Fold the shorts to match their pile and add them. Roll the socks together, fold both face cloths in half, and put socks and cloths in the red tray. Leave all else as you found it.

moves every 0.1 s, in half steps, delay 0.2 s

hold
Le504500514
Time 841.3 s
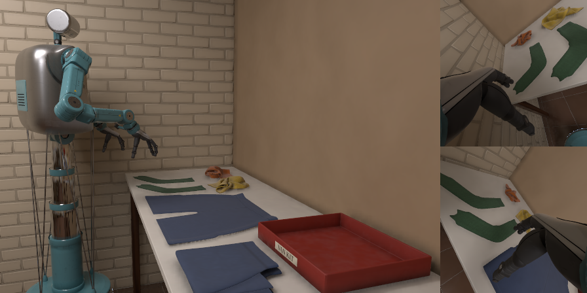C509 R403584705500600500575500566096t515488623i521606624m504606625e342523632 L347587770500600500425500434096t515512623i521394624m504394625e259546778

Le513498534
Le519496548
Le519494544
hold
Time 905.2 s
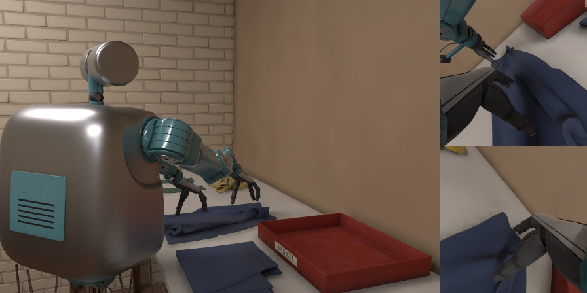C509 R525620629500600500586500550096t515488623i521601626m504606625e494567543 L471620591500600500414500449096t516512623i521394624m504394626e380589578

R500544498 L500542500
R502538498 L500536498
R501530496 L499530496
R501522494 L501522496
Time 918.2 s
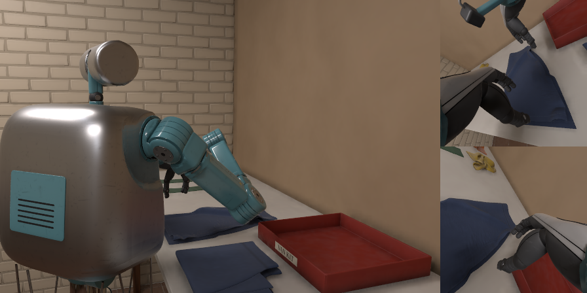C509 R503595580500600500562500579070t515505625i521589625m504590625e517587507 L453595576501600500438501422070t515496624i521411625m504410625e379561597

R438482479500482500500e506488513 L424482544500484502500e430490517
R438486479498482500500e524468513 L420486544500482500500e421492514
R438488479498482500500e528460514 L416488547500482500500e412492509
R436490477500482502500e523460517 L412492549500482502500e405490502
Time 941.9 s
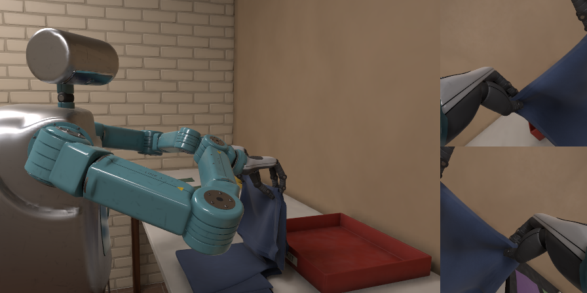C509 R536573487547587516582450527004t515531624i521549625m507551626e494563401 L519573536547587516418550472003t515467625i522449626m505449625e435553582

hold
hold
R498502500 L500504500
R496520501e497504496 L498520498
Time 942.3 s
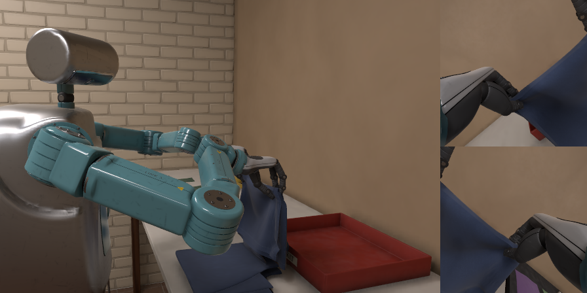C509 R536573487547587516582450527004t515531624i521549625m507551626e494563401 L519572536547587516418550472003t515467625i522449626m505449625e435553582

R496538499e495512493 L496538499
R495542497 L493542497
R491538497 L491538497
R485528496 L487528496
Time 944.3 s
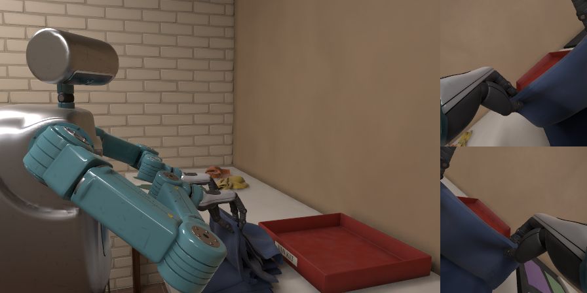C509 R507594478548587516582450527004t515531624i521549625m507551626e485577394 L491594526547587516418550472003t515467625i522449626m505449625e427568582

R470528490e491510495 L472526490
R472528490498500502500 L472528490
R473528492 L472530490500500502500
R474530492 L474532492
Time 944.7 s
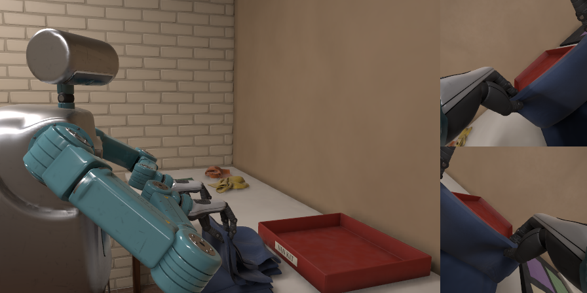C509 R500601475546587515583451528004t515531624i521549625m507551626e483580393 L484601524547587516417549472003t515467625i522449626m505449625e425572581

R474530492 L476530491
R476532491500500502500 L476530491498500502500
R476532491 L477532493e491512495
R478532491498500502500 L477532493
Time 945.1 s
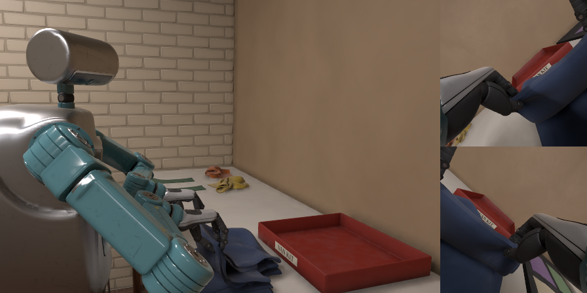C509 R495608474546588516583452527004t515531624i521549625m507551626e479584391 L479608522545588515417548472003t515467625i522449626m505449625e423577580

R479532493 L479532493500500502500
R479534493498500502500 L479534493499500504500
R479536493e489510496 L481536493
R481536495500500502500 L481536495
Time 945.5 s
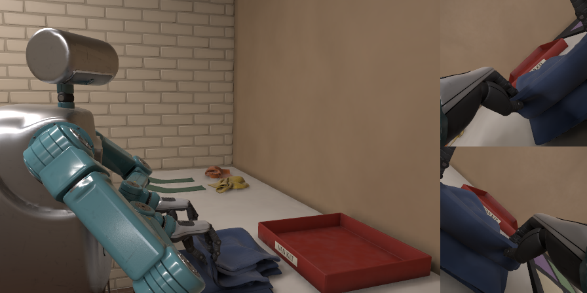C509 R490615472544588515584453528004t515531624i521549625m507551626e476587390 L474615520544589515416546472003t515467625i522449626m505449625e421580579

R485534494501500504500 L483534494500500502500
R490522498 L490520498
L496506499
hold
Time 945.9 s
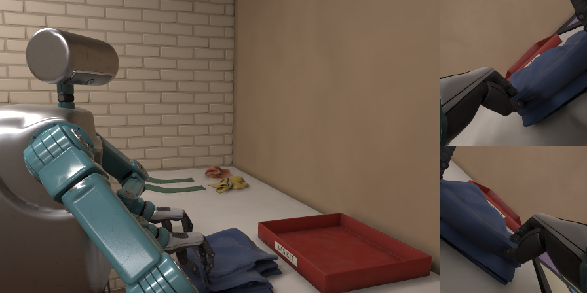C509 R488620471543589515585455528004t515531624i521549625m507551626e474589389 L472620519543589515416546472003t515467625i522449626m505449625e418583578

hold
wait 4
R512480502500500498500 L513480504e511486504
R525460506499500496500 L526460508500500498500e518476510
R532452509 L532452511499500496500e518474511
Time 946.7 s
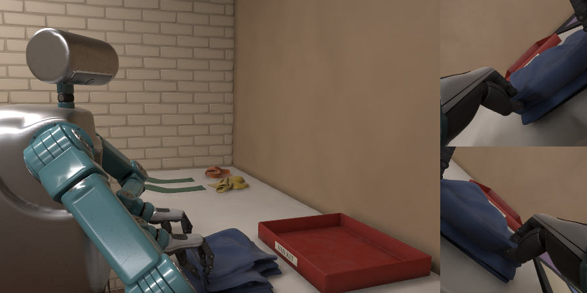C509 R488620471543589515585455528004t515531624i521549625m507551626e474589389 L472620520543589515415545472003t515467625i522449626m505449625e419582578

R532452511499498496500 L532454511e516474510
R532452511501498496500 L532454511502500498500e516474510
R534454511501500496500 L532454511501500496500e515474508
R536456511 L534456511
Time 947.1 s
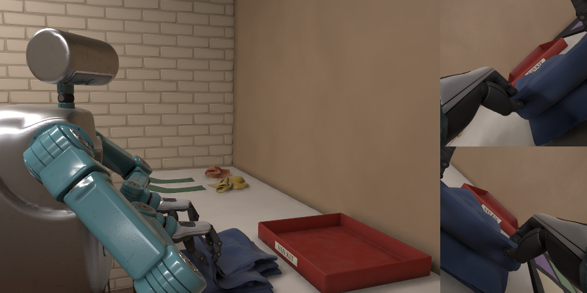C509 R494610473545588515583453529004t515531624i521549625m507551626e479584391 L478610522544588515416547472003t515467625i522449626m505449625e423577580

R536456511 L536456513
R536456513 L538456512
R538458512502500498500 L538458512500500498500
R540460512e522472509 L538460512
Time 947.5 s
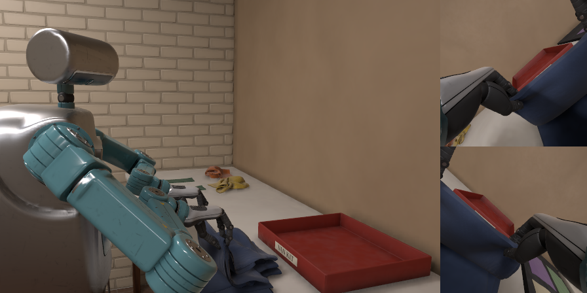C509 R502600476546587515583451528004t515531624i521549625m507551626e483580393 L486601524546588515417548472003t515467625i522449626m505449625e426571582

R540460512e522470509 L541460514502500498500
R541458514e520472509 L541458514
R541458514500500498500 L540458512
R538458512 L538460512e513468504
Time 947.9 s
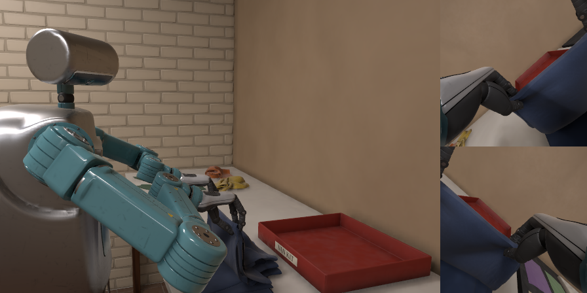C509 R512591479547587515582451528004t515531624i521549625m507551626e488574395 L496591527547587515417549472003t515467625i522449626m505449625e428566583

R538458512 L538458512500500498500
R536456513 L536456513
R536454511 L536456513
R536452511 L536452513
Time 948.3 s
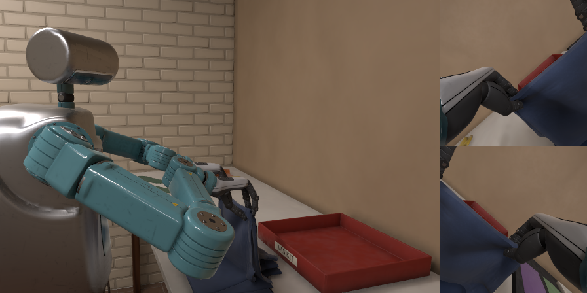C509 R519583481547587515582450528004t515531624i521549625m507551626e491569397 L503583530547587515418550472003t515467625i522449626m505449625e431560583

R534450511 L534448511
R534448511e516468512 L534448511e514466500
R534450511e516466512 L534450511
R536456511 L534456513
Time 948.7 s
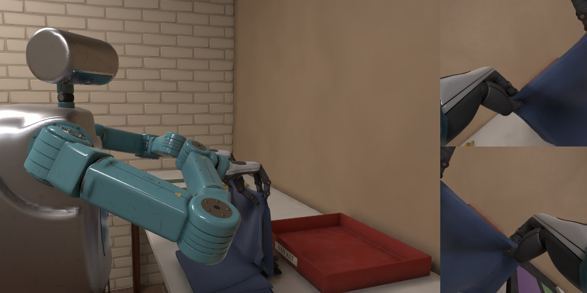C509 R526573484547587515582450528004t515531624i521549625m507551626e494563400 L510573532547587515418549472003t515467625i522449626m505449625e434554583

R536460513 L536460513
R541468514 L543468514
R549474515 L549474517
R557480518 L557480518
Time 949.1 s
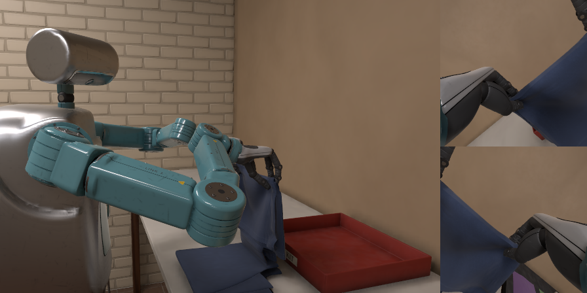C509 R534564487547587515582450528004t515531624i521549625m507551626e496558403 L518564535547587515418549472003t515467625i522449626m505449625e437549582

R562482521 L562482521
R555486518e507482517 L556486520e514484488
R544492514 L543492516
R526508508 L524506509
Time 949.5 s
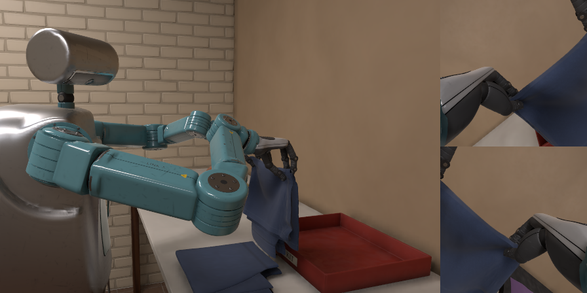C509 R548559491547587515582450528004t515531624i521549625m507551626e498554408 L532560540547587515417549472003t515467625i522449626m505449625e440546579

R510526502 L509526503
R502550502 L502552502
R500564500 L500566500
R500546500 L500546500
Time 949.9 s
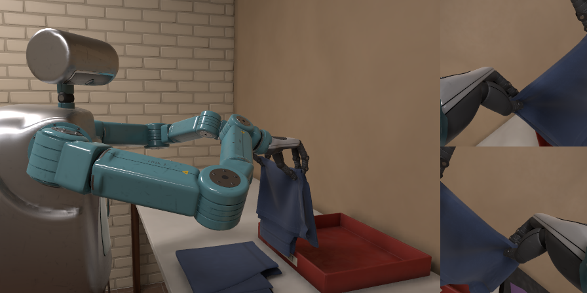C509 R552565492547587515582450528004t515531624i521549625m507551626e497557408 L535565541547587515418550472003t515467625i522449626m505449625e441549578

L500516500
R498500498
hold
R500500500
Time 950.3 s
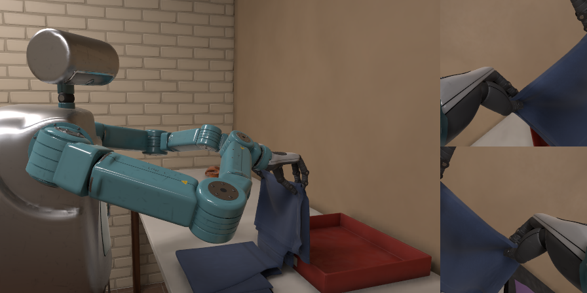C509 R552571492548587515582450528004t515531624i521549625m507551626e496560408 L535571541547587515418550472003t515467625i522449626m505449625e440552578

hold
hold
hold
hold
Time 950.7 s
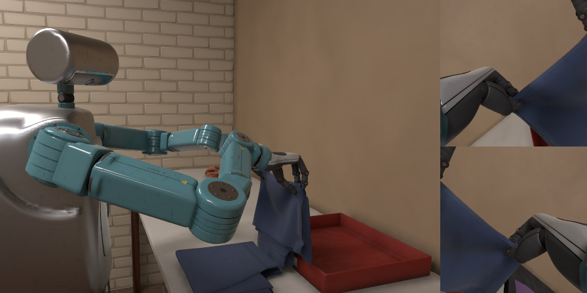C509 R552571492548587515582450528004t515531624i521549625m507551626e496560408 L535571541547587515418550472003t515467625i522449626m505449625e440552578

hold
hold
hold
hold
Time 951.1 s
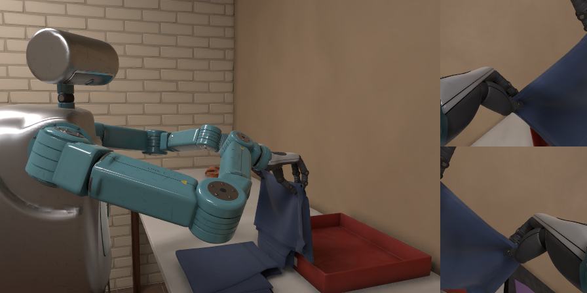C509 R552571492548587515582450528004t515531624i521549625m507551626e496560408 L535571541547587515418550472003t515467625i522449626m505449625e440552578

hold
hold
hold
hold
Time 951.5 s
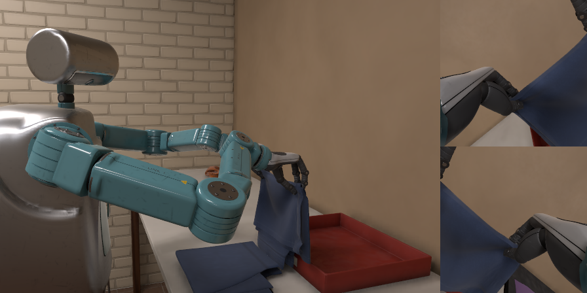C509 R552571492548587515582450528004t515531624i521549625m507551626e496560408 L535571541547587515418550472003t515467625i522449626m505449625e440552578

hold
hold
hold
hold
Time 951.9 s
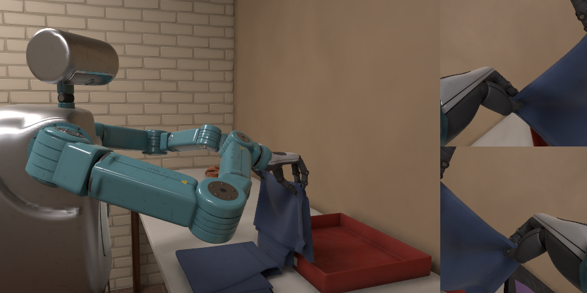C509 R552571492548587515582450528004t515531624i521549625m507551626e496560408 L535571541547587515418550472003t515467625i522449626m505449625e440552578

hold
R485504494 L483502494
R468508489 L468506491
R462510488502500500500e495508481 L462508488e488502512
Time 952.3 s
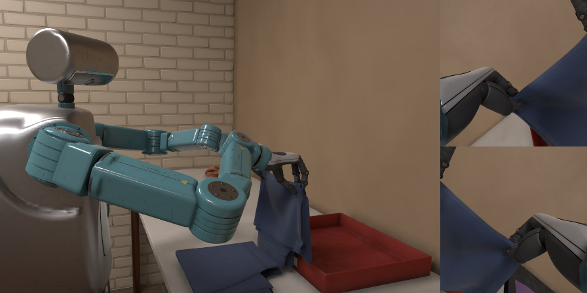C509 R551571492548587515582450528004t515531624i521549625m507551626e496561407 L535571541547587515418550472003t515467625i522449626m505449625e439553578

R464512487e495506482 L464510487
R468518489 L466516489
R468520491 L468520491
R468524491 L470524490
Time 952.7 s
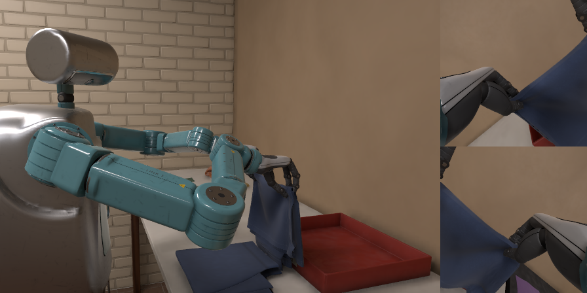C509 R544573490548586516582450527004t515531624i521549625m507551626e495563403 L527573538548587515418550472003t515467625i522449626m505449625e437554580

R470528490 L472526490
R472528490 L472530490
R472524490 L470526490
R468520489 L468520489
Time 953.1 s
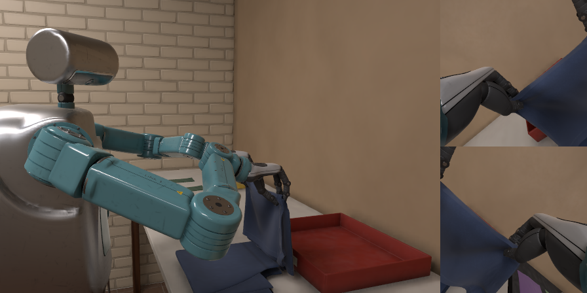C509 R536580487548586516582450527004t515531624i521549625m507551626e493567401 L520579536547587515418550472003t515467625i522449626m505449625e434558581

R466516489 L466514489
R464512487e494506489 L464512489e491504505
R464510487e497504490 L464510489e493502505
R464508487e495506491 L462508488e492506503
